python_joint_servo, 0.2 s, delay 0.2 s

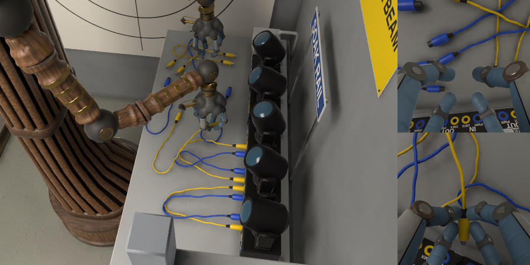R joints 21 19 -61 90 8 -99 -31, 592 -30 108, 9 -11 -99, 33 94 -8, 19, tips 0 -17 177, 17 1 177, 2 22 177, -22 -1 177. L joints 87 39 -105 109 37 -91 -29, 545 352 158, 9 -2 -100, -58 82 -7, 43, tips 0 32 179, 31 0 178, 0 -31 178, -31 0 179. Torso joints 655. Base. Camera 632 -955 1391, -5 57 -82, 99 12 2
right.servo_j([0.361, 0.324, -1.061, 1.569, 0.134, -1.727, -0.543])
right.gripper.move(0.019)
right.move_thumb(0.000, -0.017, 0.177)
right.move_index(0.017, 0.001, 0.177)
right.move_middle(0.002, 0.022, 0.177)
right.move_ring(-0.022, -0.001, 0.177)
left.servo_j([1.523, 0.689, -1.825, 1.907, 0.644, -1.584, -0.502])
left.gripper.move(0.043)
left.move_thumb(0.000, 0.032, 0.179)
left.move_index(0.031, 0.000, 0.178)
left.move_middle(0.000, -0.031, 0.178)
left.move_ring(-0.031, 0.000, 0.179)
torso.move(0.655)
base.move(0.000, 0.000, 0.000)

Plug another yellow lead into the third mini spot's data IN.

right.servo_j([0.112, 0.491, -0.947, 1.237, 0.082, -1.705, -0.083])
right.gripper.move(0.004)
right.move_thumb(0.000, -0.010, 0.174)
right.move_index(0.005, -0.003, 0.170)
right.move_middle(-0.001, 0.012, 0.172)
right.move_ring(-0.012, 0.003, 0.172)
left.servo_j([1.526, 0.689, -1.827, 1.910, 0.643, -1.585, -0.502])
left.move_index(0.032, 0.000, 0.179)
left.move_middle(0.000, -0.032, 0.179)
left.move_ring(-0.032, 0.000, 0.179)
